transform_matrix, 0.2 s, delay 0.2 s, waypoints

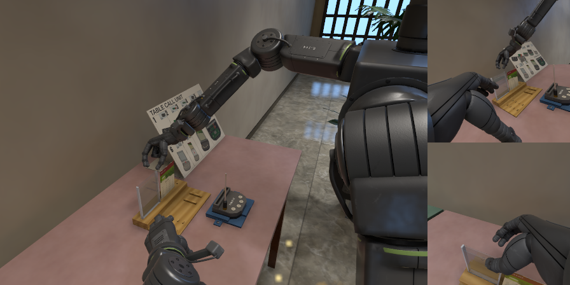R 620 4 183, -4 57 -82, 100 6 -1, 29, tips 13 19 105, 20 60 106, 5 60 106, -9 34 55, -18 33 50. L 379 197 181, 9 -61 -78, -86 35 -36, 81, tips 13 10 103, 18 -89 104, 3 -89 105, -11 -90 102, -24 -88 86. Base. Camera 121 520 630, 43 -77 -47, -88 -48 0
right matrix: -0.047 0.998 -0.039 0.620 0.818 0.061 0.572 0.004 0.574 -0.005 -0.819 0.183; gripper: 0.029; thumb: 0.013 0.019 0.105; index: 0.020 0.060 0.106; middle: 0.005 0.060 0.106; ring: -0.009 0.034 0.055; little: -0.018 0.033 0.050
left matrix: -0.495 -0.865 0.085 0.379 -0.709 0.345 -0.614 0.197 0.502 -0.364 -0.784 0.181; gripper: 0.081; thumb: 0.013 0.010 0.103; index: 0.018 -0.089 0.104; middle: 0.003 -0.089 0.105; ring: -0.011 -0.090 0.102; little: -0.024 -0.088 0.086
base: 0.000 0.000 0.000

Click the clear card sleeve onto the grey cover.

right matrix: -0.057 0.998 -0.037 0.619 0.818 0.068 0.572 0.026 0.573 0.002 -0.819 0.147; little: -0.018 0.033 0.049
left matrix: -0.492 -0.867 0.074 0.379 -0.709 0.350 -0.612 0.197 0.505 -0.354 -0.787 0.181
